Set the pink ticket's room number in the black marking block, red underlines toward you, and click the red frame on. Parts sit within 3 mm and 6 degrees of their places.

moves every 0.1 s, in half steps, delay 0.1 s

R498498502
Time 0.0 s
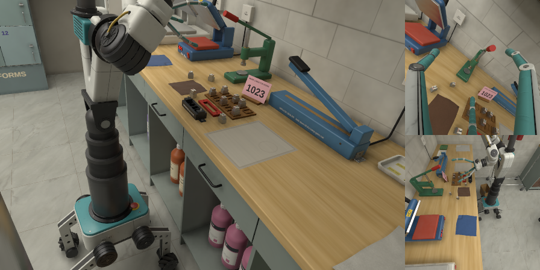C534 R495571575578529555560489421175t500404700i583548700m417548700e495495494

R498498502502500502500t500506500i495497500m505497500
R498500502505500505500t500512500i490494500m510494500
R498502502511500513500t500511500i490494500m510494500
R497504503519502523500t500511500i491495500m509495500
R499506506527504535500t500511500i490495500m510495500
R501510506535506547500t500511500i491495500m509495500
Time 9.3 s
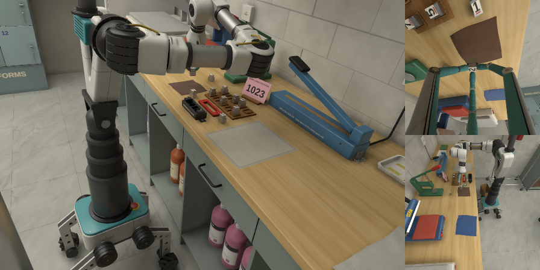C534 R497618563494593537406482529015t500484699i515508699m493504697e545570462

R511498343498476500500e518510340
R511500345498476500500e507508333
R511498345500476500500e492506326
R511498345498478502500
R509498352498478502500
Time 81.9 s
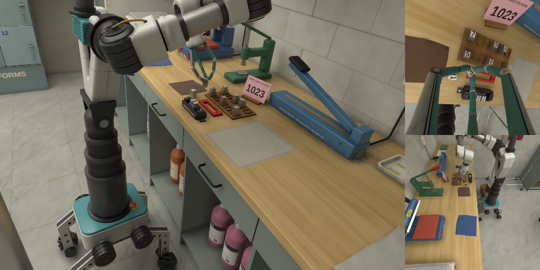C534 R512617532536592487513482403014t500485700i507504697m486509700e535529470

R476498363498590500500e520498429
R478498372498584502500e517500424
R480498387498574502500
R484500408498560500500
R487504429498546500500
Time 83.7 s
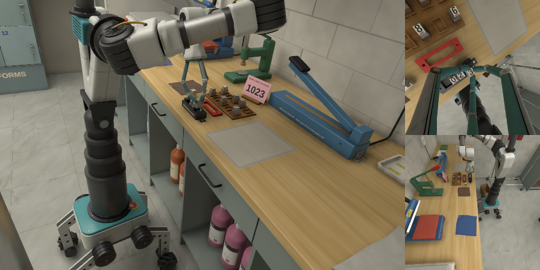C534 R506623498518593467445482418014t500485700i507504697m486509700e541532451

R497502503503500505500
R498506502
R498510502
R496512501
R498512502
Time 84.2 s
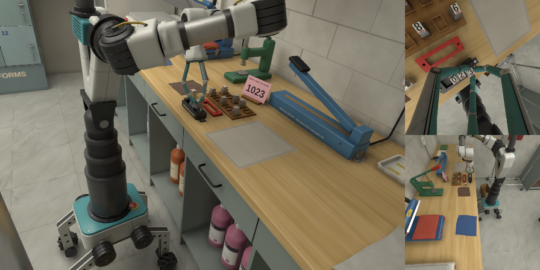C534 R506625498516593468446481418014t500485700i507504697m486509700e541534450

R498512500
R498512500
R496514499
R496514501
R496514501
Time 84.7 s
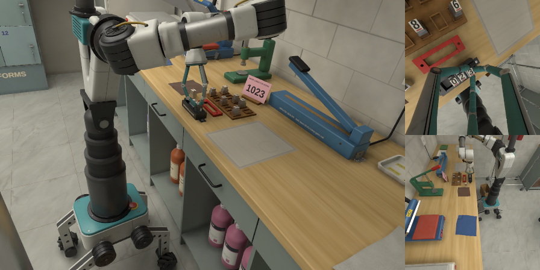C534 R506628498516593468446481418014t500485700i507504697m486509700e542535450

R498510502
hold
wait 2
Rt500506498m506492497
R498500500t500502499m502497499
Rt500499500i501500500m499500500
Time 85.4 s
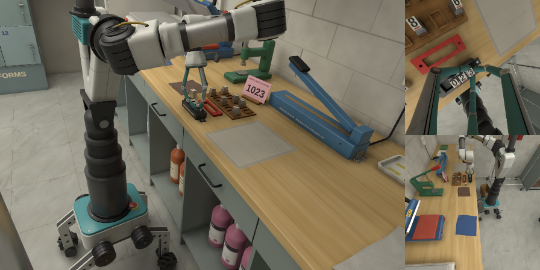C534 R506629498516593468446481418014t500485700i507504697m486509700e542537451

R496498501t500499500i501501500m499501500
R496486501t500498500i502502500m498501500
R495474503t500498500i503502500m498501500
R495462515504502493500t500495500i507504501m496502500
R491458531509506486500t500490500i513507502m492504500
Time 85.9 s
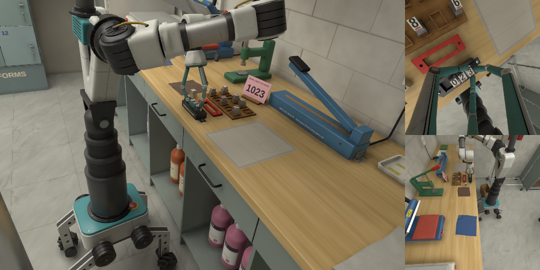C534 R506628498516593468446481418019t500482700i509506697m483511700e542536451

R484466562522512476500t500487500i516509502m489506500e480458545
R479480592536518469500m493503500e476458562
R475490617552524471500i506503501e476466562
R474496632563528475500e480476553
R478500632566528490500
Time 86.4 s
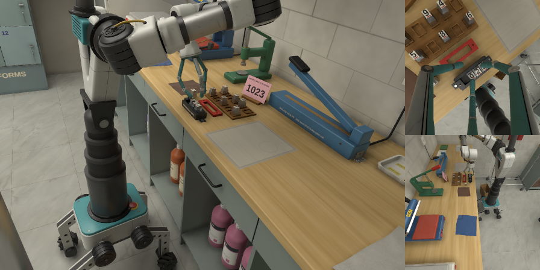C534 R504623513529594483437505422051t500468700i527516699m472516700e538528461

R481504621563526502500i501500500
R486514597551520511500
R491522568536514512500
R495526540521508509500
R496524520
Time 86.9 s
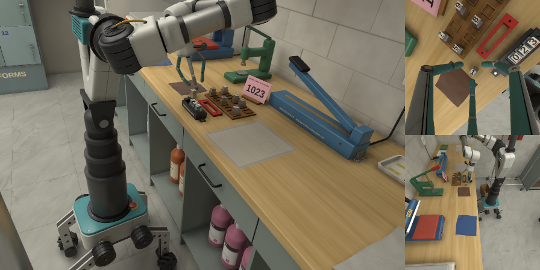C534 R501625539529594517424533444051t500467700i528516700m472516700e538532465

R496516507
R496508501
hold
hold
hold
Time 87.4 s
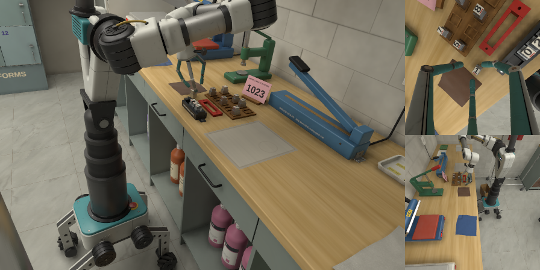C534 R501628541528594519423534446052t500467700i528516700m472516700e538533466

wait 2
R498506502t500506500i495497500m506497500
R496516501t500512500i490494500m511494500
R496524501t500513500i489494500m511493500
R496524501t500511500i490494500m506497500
R498516502t500505499i494497498m507496498
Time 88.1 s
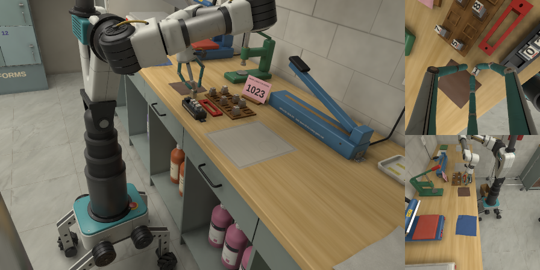C534 R501631541528594519423534446026t500481700i517510700m483509700e539535467

Rt500502500i498499500m503498500
Rt500503499i496499499m504498499
R498500500t500507498i490496497m509496497
Ri490495497
Ri491496497m509496497
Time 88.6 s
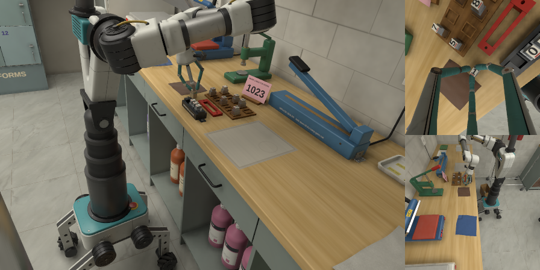C534 R501633541528594519423534446014t500490698i514506699m485506699e539536467

Rt500495502i498502501m503501500
Rt500494503
Rm504502500
R498496502t500499500i496502500
R498486502t500501499i496501499m505501500
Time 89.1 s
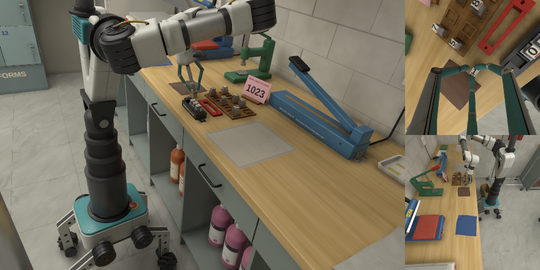C534 R501633541528594519423534446019t500485700i515507700m485507700e539536467

R498472500500498500500e497482487
R497450497500494500500i495500499m506500499
R495434493500488500500i494499498m506499498
R496430483500474500500
R496436470500456500500m506498498
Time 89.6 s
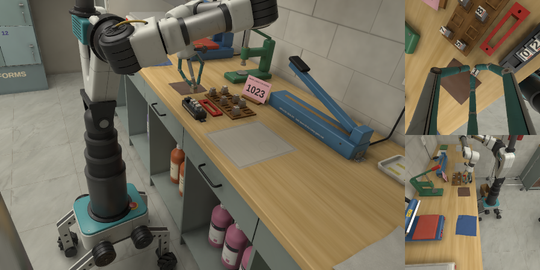C534 R500625540527594520425534443019t500486699i515509700m486509701e538532464

R495454458500436500500i493498498m507498498
R495472448500422500500
R494488443500414500500m508498497e517538362
R494496443500410500500i492498497e511546361
R494498443500408500500i491498497m508498497
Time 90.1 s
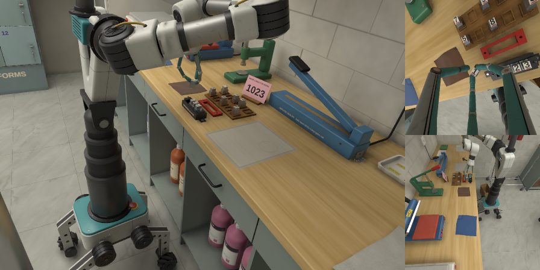C534 R499617531514594531462534414018t500486699i515508700m486508700e541533443

R494498445500408500500
R496498446500410500500
R495498450500412500500i490498497m509498497
R496500456500424500500e488544427
R495504466500438500500m510498498e490534444
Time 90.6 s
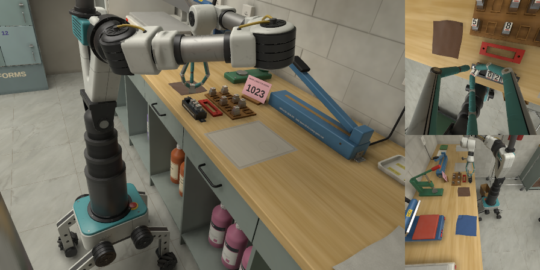C534 R497617520492594533521534408018t500486699i514508700m486507699e541544418

R497514479500458500500i489498497e493526468
R497524487500474500500e495522476
R497528495m511498497e498520489
R497524497i489497497
R496516499i488497497
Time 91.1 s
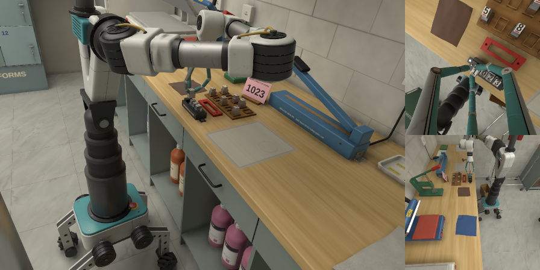C534 R497621516484594530544534417018t500486699i514508700m486507700e540549412

hold
Rm512498496
R496498501i488498496
Ri487498496m513498496
hold
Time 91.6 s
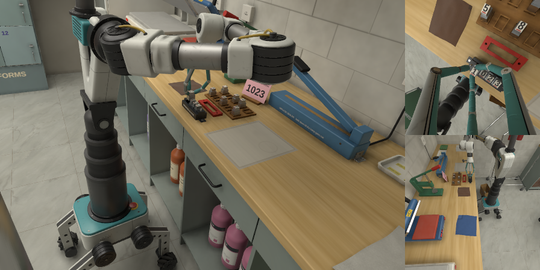C534 R497623516484594530544534417017t500486699i514507700m486507700e540551412

hold
Ri486498496m513498496
R495500503498500502500m514498496
R495504503
R495508503
R498510502i485498495m515498495
R498512502
R498512502
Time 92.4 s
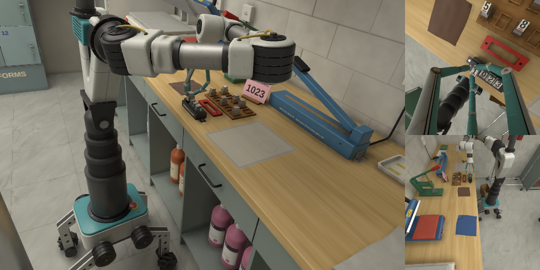C534 R496625516483594529543534416017t500486699i514507700m486507700e541551413

R498512502
R498512502i484498495m516498495
R496512501
R496512501
R498512502
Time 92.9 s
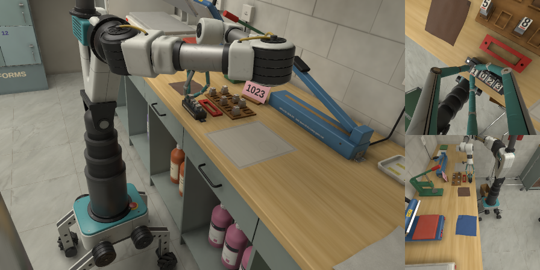C534 R496627516483594529543534416017t500486699i514507700m486507700e541553413

R498510500i483498495
Rm517498495
Ri483498494
hold
Ri482498494
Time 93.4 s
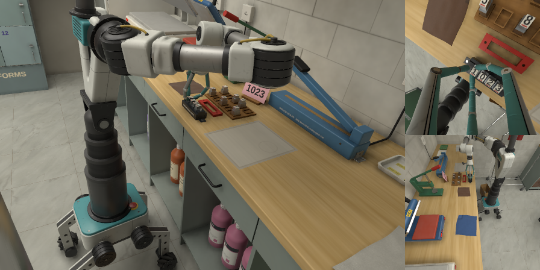C534 R496629516483594529543534416017t500486699i514507700m486507700e541554413

Rm518498494
Rt500497500i485500495m515499495
R498500502t500491500i490503495m510503495
Rt500487500i497506496m503506496
Rt500484500i504510497m496509497
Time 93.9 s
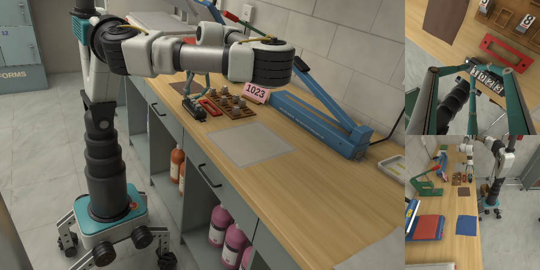C534 R496630516483594529543534416024t500479699i514510698m486510698e541554413

R498496502i507510498m493510498
R496486499i510507500m491508500
R496474501i511501502m489502502
R498464502500504502500i509498503m492498503
R502458502499512504500m495497502
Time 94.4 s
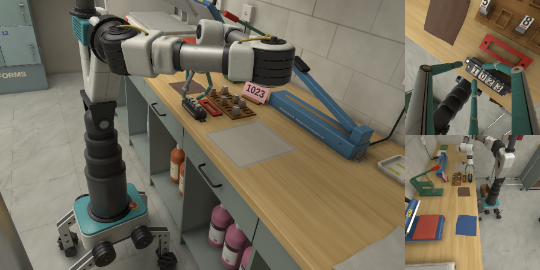C534 R496627516483594529543534416054t500465700i527519698m473520698e541553413

R508466502496526509500e493488486
R512480503493540513500e494488482
R518490502490556518500
R524496503489570522500
R526498504486580524500
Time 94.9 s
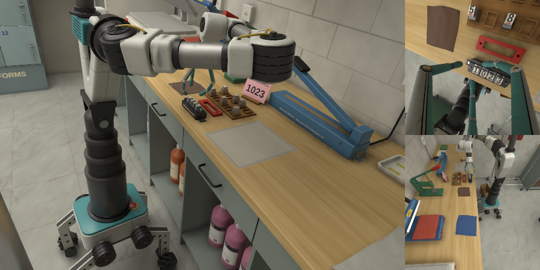C534 R499622516483594530518533407057t500465700i530518699m470517699e540550412

R528500504486586526500
R530498505486588527500e493496484
R530498505485590529500
R530498505485592529500
R530498505483592529500
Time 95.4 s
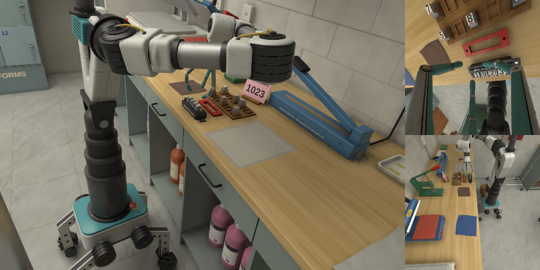C534 R506622517483594531454520414057t500465700i530518699m470517699e539550410

R530498505483590529500
R530498505485590529500e495496487
R530500505485588529500e495496487
R528502504486586527500e495494487
R524514503486574524500
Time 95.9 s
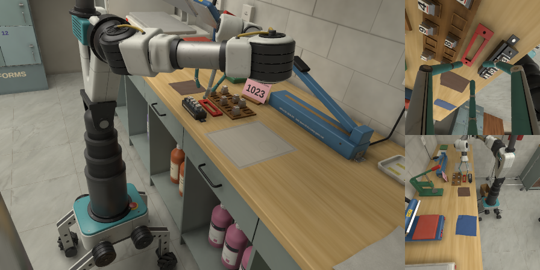C534 R512623518483593531408497460057t500465700i530518699m470517699e539549408

R520526504489562520500
R514538503493546515500
R510542502495534511500
R504538501497520505500
R500530500
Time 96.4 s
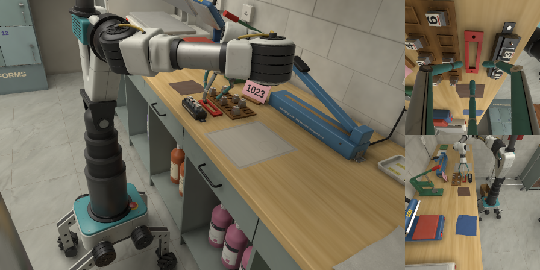C534 R517629519483593532402483498057t500465700i530518699m470517699e539550408

R498518500
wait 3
R498498502
hold
hold
R496506501
R496516501
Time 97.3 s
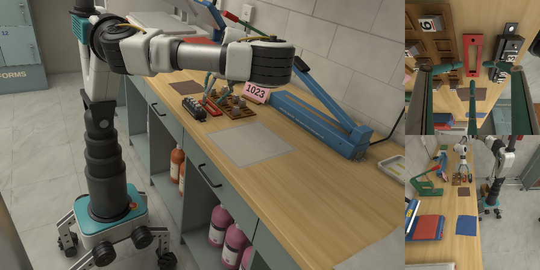C534 R517633518483593532402482501057t500465700i530518699m470517699e539552409

R496524501
R498524502
R498520502
R498514502
hold
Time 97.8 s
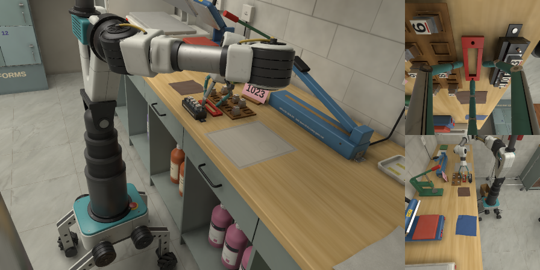C534 R517637519483593532402482501057t500465700i530518699m470517699e540553409

hold
hold
Rt500504500i497498500m504498500
hold
Rt500504500i497498500
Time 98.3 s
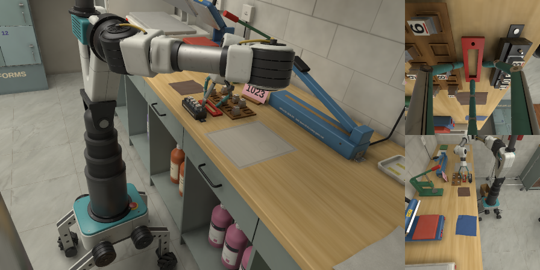C534 R517638519484593532402482501052t500468699i529517699m472516699e540554409

Rt500504500i497497500m503498500
Rt500499500i501500500m503498500
Rt500503499i496497499m503498499
Rt500507498i491494498m507496498
Rt500510498i488492497m509495497
hold
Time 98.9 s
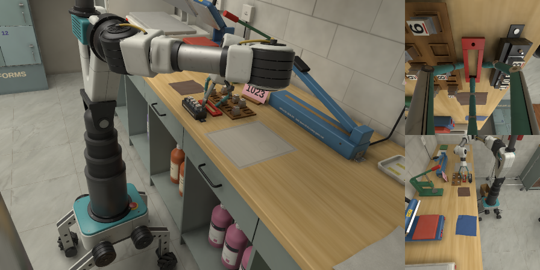C534 R517638519483593532402482501044t500471699i526517699m478512698e540554409

Rt500510498i490489497m505497499
R496490499
R496478499i491488497
R492460498e494484488
R485440495i492487497e491476484
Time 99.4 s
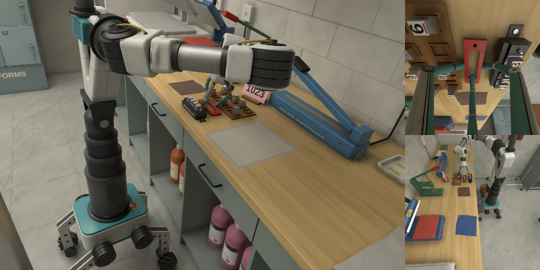C534 R517636518483593532402482501036t500472699i524518699m487507696e540553409

R469430485e487474475
R445428471e482476461
R427440461e481480459
R419460457500500500500
R430482464
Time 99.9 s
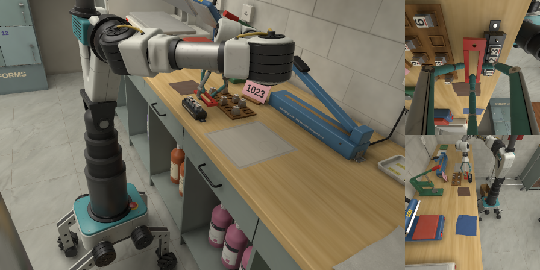C534 R510624514484593532402483501036t500472699i525518699m487507696e537548405

R450500474
R472510488
R487514495i492486497
R494512499
hold
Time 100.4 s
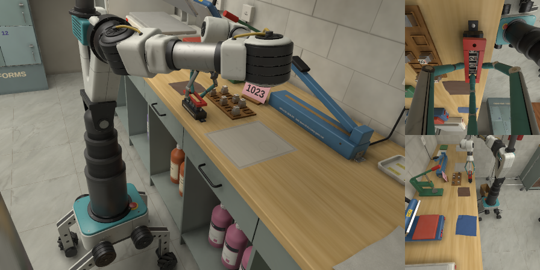C534 R500624509484593532402483501036t500472699i525517699m487507696e536548401

hold
hold
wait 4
R497500503
R499500504500498502500
R499502504
